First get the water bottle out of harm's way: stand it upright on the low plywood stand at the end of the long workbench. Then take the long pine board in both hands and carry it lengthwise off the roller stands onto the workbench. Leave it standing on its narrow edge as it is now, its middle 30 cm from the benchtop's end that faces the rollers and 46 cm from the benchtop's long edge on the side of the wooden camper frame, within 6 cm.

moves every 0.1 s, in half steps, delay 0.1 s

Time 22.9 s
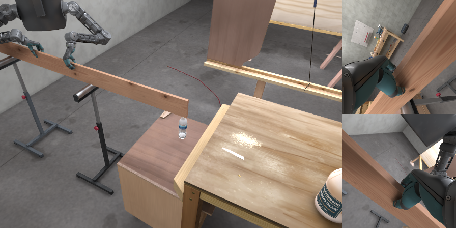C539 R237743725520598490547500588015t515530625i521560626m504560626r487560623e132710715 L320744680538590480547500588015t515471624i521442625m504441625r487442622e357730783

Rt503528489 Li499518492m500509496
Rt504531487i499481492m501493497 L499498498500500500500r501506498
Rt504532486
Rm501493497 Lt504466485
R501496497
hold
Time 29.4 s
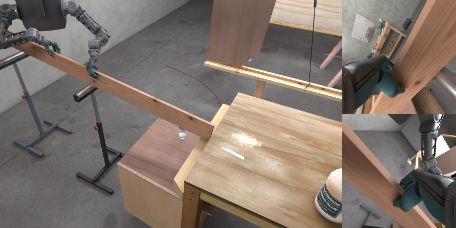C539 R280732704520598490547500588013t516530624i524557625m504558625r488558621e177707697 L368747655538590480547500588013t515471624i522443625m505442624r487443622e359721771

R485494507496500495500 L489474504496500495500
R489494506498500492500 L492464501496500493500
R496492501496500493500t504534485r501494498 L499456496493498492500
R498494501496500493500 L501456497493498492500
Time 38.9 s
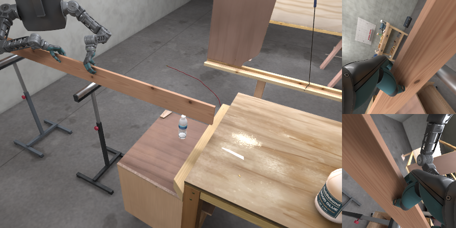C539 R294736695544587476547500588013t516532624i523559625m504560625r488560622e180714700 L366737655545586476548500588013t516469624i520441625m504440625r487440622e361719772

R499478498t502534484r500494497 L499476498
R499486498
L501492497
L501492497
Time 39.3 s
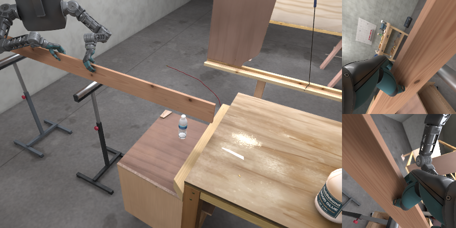C539 R294733695544587476547500588013t516532624i523559625m504560625r487560622e180713700 L366734655545586476548500588013t516469624i520441625m504440625r487440622e361718772

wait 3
Lt502466485r501506498
R503492495 L503492495
L504490494
R503492497500502500500t501534485i497480492m501490496
hold
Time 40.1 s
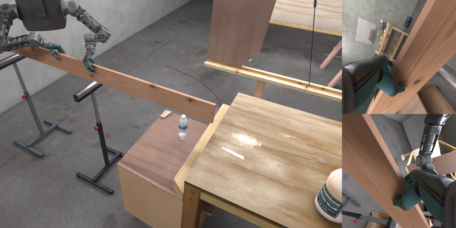C539 R294733694544587476547500588013t516532624i523559625m504560625r487560621e180712700 L366734655545586476548500588013t516469624i520441625m504440625r487441622e361718771

hold
hold
R504492494 L507492496
R512494492 L513492494
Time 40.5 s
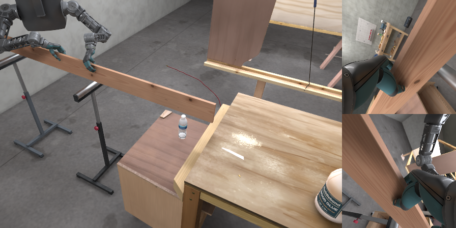C539 R294733694544587476548500588013t516531624i523559626m504560625r487560621e181712700 L366734655545586476548500588013t516469624i520441625m504440625r487441622e361718771

R523492486 L525492488
R534492483 L536490482
R547492476e547484497 L549490476
R560492470e558478498 L560490470
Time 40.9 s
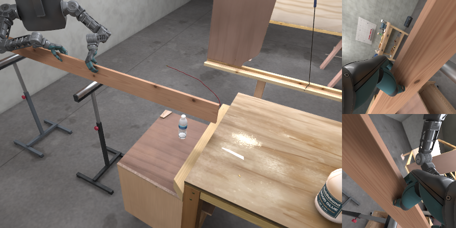C539 R299733692544587476548500588013t516531624i523559626m504560625r487560621e185712700 L372734653545586476548500588013t516469624i520441625m504440625r487441622e361717770

R569492465499500498500e572474502 L571490466
R576492463e580472508 L577490464499496498500t501466485r501506497
R573492466e578466508 L575490465
R565494468500498500500e571454506 L567492468
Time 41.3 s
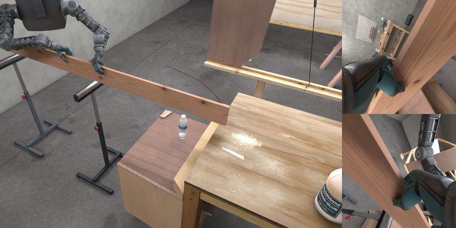C539 R313733685544587477547500588013t516531624i523559626m504560625r487560621e199707700 L386734647545586476547500588013t516469624i520441625m504440625r488441621e360713764

R552492473e558448504 L554490472
R541490478e548456505 L543490478
R529490484e529468505 L531490486
R518494490e518478503 L520492491
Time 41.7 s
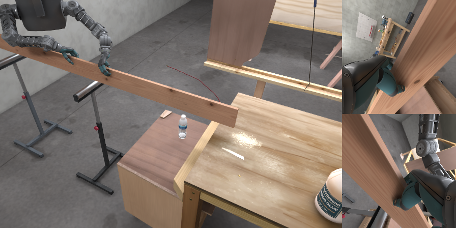C539 R323733681544587478546499589013t516531624i523559626m504560625r487560621e212698702 L396734642545586476547500588013t516469624i520441625m504440625r488441621e357707756

R508492493e506488500 L510492492
Re499494498 L504490494
hold
hold
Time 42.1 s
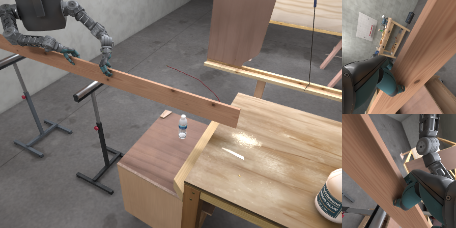C539 R325733680544587478546500589013t516531624i523559626m504560625r487560621e215696703 L397734641545586476547500588013t516469624i520441625m504440625r488441621e357706754

Rt500534484i497480490r501494498
B501500500
Lt500466485r500505498 B503502500
B505506500
B508510500
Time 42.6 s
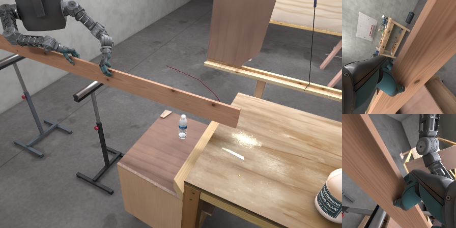C539 R325733679544587477546500589013t516531624i525558625m504559625r487559621e215696702 L398734641545586476547500588013t516469624i520441625m504440625r488441621e357705754

B511513500
B515515500
B517518500
Ri495479491m501491496 B520522500
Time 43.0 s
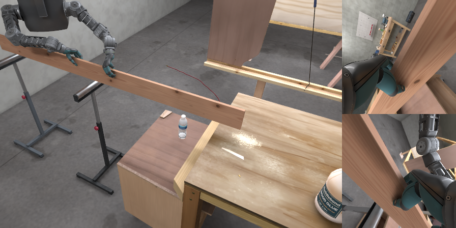C539 R332733676544587477546499589013t516531624i525558625m504559625r487559621e220696700 L404734638546586476547500589013t516469624i520441625m504440625r487441621e363705751

B522525500
B525528500
Ri493478489m500492496 B528531500
B531533499
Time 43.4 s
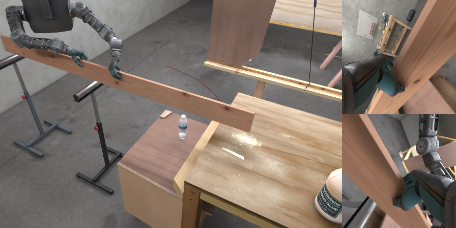C539 R344733670544587477547499589013t516530625i527558625m505559625r487559621e232696693 L417734631545586476547500589013t516469624i520441625m504441625r487441621e374706745

B533536499
Rt502535484i497480491r501494498 B534539500
Ri498481491 B537541500
B539543500
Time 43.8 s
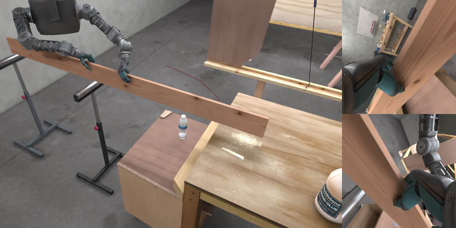C539 R362733660544587478546499589013t515531624i522558625m505559625r488559622e249696684 L434734622546586476547500588013t516469624i520441625m504440625r487441621e391705736

B541545500
Lt499466485 B543548500
B545550500
R503492497 B547552499
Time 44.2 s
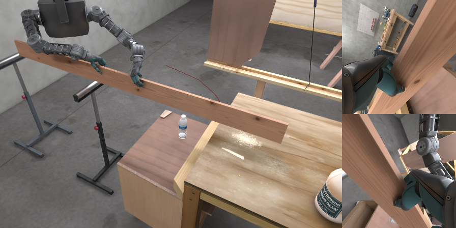C539 R384733648544587477546500589013t515531624i522558625m505559625r488559622e271696673 L456734610545586476547500588013t515469624i520441625m504440625r487440621e413706724

B548553499
B549554500
B550556500
B552557500
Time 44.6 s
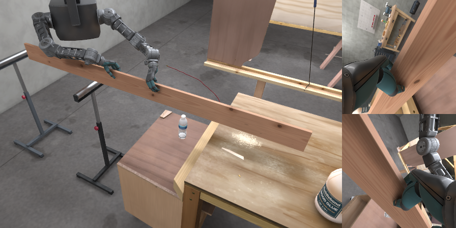C539 R410734634544587477546499589013t515531624i522558625m505559625r488559622e296696659 L482734596546586476547500588013t515469624i520441625m504440625r487440621e438706710

B553558499
B553559500
B553560500
Rt504535484i498481492 B554560500
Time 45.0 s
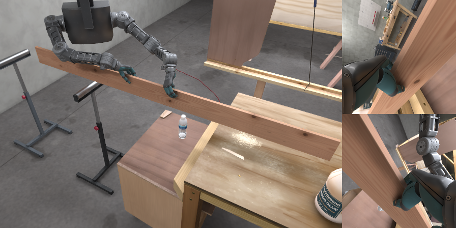C539 R438733619544587477546500589013t515531624i522558625m505559625r488559622e324696644 L510734580545586476547500588013t515469624i520441625m504440625r487441621e466706695

B555560499
B555560499
B554561500
B554561500
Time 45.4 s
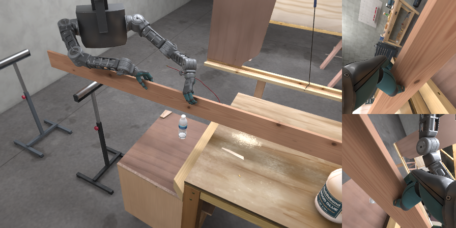C539 R467733603544587477547500589013t515531624i521559625m505559625r488559622e353696629 L539734564545586476547500588013t515469624i520441625m504440625r487440621e495706679

B554560500
B553559499
B552559499
B552558500
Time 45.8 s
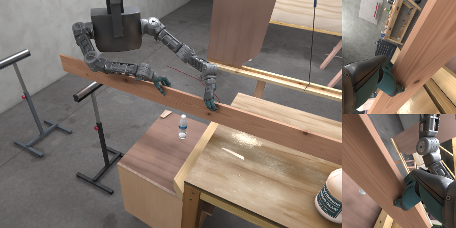C539 R495733588544587477547500588013t515531624i521559625m505559625r488559622e382696613 L568734549545586476547500588013t515469624i520441625m504440625r487440621e524706664

B551557500
B550555500
B549554500
B547553500
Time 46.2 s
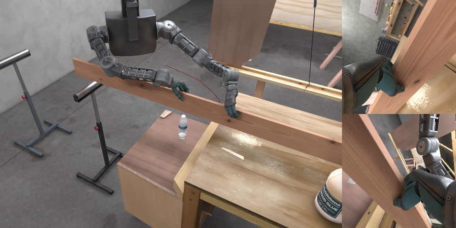C539 R523733573544587477547500588013t515531624i521559625m505559625r488559622e409696599 L595734534545586476547500588013t515469624i520441625m504440625r487440621e552705649

B545551499
B544549499
B542547500
B540545500
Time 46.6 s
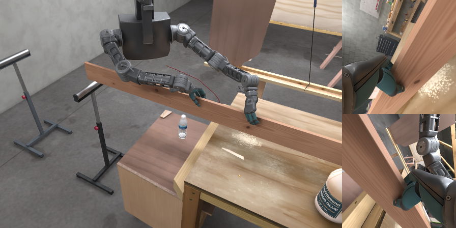C539 R547733560544587477547500588013t515531624i521559625m505559625r488559622e434696586 L619734521545586476547500588013t515469624i520441625m504440625r487440621e577706636

B538542500
B536540500
B534538500
B531535500
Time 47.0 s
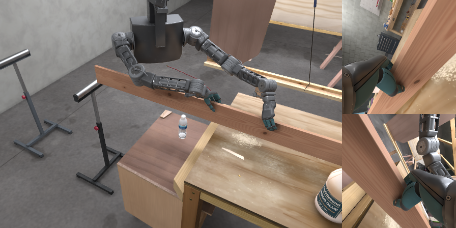C539 R567733549544587477547500588013t515531624i521559625m505559625r488559622e455696574 L639734510545586476547500588013t515469624i520441625m504440625r487440621e597706625

B529532500
B526529500
B524527499
B521524499
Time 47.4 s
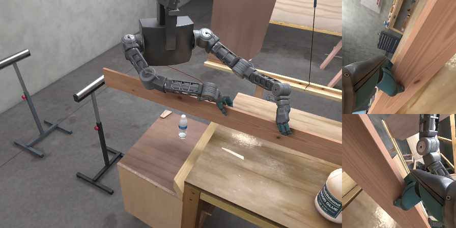C539 R582733541544587477547500588013t515531624i521559625m505559625r488559622e471696566 L655734502545586476547500588013t515469624i520441625m504440625r487440621e613706616

B518521500
B515517500
B513514500
B510511500
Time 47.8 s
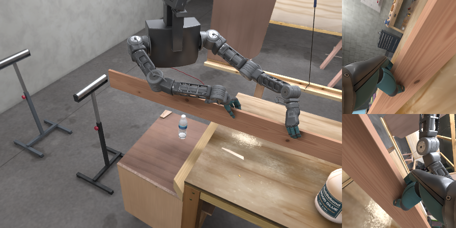C539 R592733536544587477547499588013t515531624i521559625m505559625r488559622e481696561 L664734497545586476547500588013t515469624i520441625m504440625r487440621e623705611

B507508500
Rt504535484r501493497 B504504500
hold
hold
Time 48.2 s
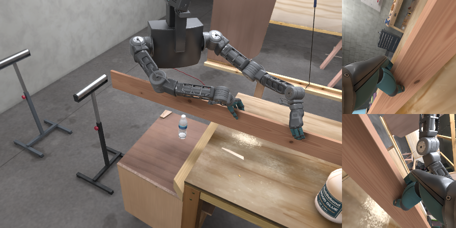C539 R595733534544587477547500588013t515531624i521559625m505559625r488559622e485696558 L667734495545586476547500588013t515469624i520441625m504440625r487440621e628705608

hold
R501492497497502499500
hold
R501492497
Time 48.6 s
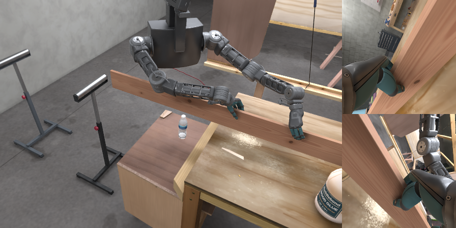C539 R595733534544587476547500588013t515531624i521559625m505559625r488559621e485696558 L667734495545586476547500588013t515469624i520441625m504440625r487440621e627706608

hold
hold
R501494497 L501492497
R503498497 L503498497
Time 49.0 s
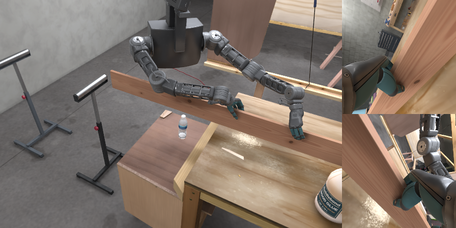C539 R595733534544587476547500588013t515531624i521559625m505559625r488559621e484696558 L667734495545586476547500588013t515469624i520441625m504440625r487440621e628706608

R505502496e504496499 L506502498
R508502498e506492498 L508502498
R508500498e503488497 L508500498
R507502496e503488497 L507500496
